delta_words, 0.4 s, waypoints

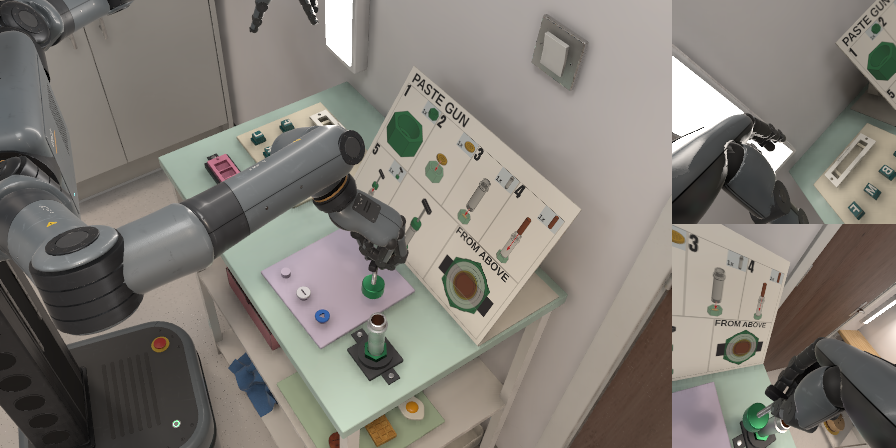R 60 837 653, 0 100 0, 95 0 -32, 7, tips 17 37 123, 25 61 125, 6 60 124, -14 42 56. L -105 770 1183, 0 100 0, -95 0 -32, 96, tips 17 13 122, 29 -106 123, 6 -107 125, -18 -107 121. Base. Camera 1038, 0 76 65, 100 0 0

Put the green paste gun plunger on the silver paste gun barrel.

R right 4 up 19 near 61 ccw 19 close 7t504530485i499484493m500484492r500500500 L away 1 tipaway 0 B500500500
